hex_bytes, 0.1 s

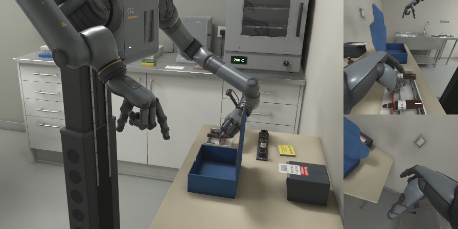R -65 332 787, 0 100 0, 90 0 -44, 71, tips 17 -13 122, 29 105 124, 6 44 75, -13 40 67. L 190 568 1315, -66 73 -17, 1 23 97, 4, tips 16 -31 123, 25 -59 125, 6 -45 64, -13 -42 57. Base. Camera 613, 0 35 94, 100 -1 0

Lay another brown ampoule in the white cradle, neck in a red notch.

8008008008008008004428008008008008008008008008008008008007DC805825800800800FFF800800800800800800800800800800800800800800800
